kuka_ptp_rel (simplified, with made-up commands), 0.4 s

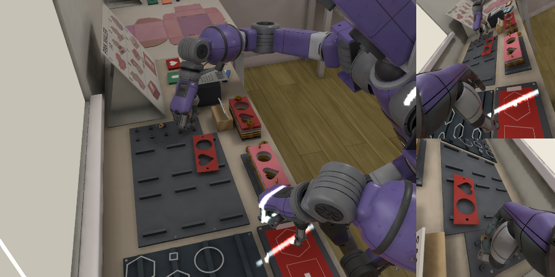R joints 111 59 -64 94 91 -74 -18, 571 -249 24, -8 -9 -99, 64 76 -12, 3, tips 17 33 106, 18 60 107, 6 44 69, -10 41 62. L joints 139 76 -88 116 113 -67 -25, 466 230 97, 0 0 -100, -45 89 0, 45, tips 15 -6 125, 15 -88 126, 6 -43 74, -10 -40 66. Torso joints 247. Base. Camera 666 669 717, -12 -77 -63, -98 21 -7

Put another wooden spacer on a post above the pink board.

R: PTP_REL {A1 5.24, A2 -5.73, A3 -0.60, A4 9.53, A5 3.08, A6 -4.33, A7 4.07}
R: GRIP(1.5)
R: SET_index({index_x 0.2, index_y -1.1, index_z 0.4})
L: PTP_REL {A1 0.20, A2 -0.05, A3 0.05, A4 -0.04, A5 0.08, A6 -0.15, A7 0.08}
L: GRIP(45.3)
SET_torso({t1 -1.2})
